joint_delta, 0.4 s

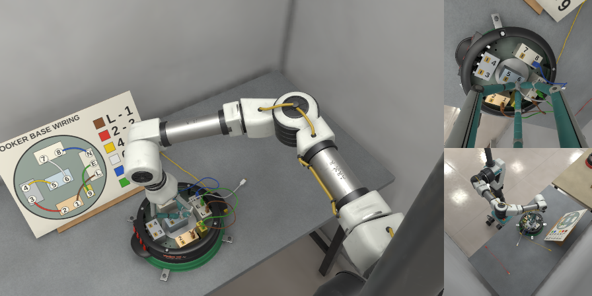R joints 99 14 -105 79 -88 92 -28, 538 -15 105, 1 -27 -96, 4 -96 27, 14, tips 0 -14 200, 12 7 200, -12 7 200. Torso joints 361. Base. Camera -43 218 1127, 54 -34 -77, -52 -85 1

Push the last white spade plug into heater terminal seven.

R504501502501503503499505t500498500i502501500m498501500 B500500500
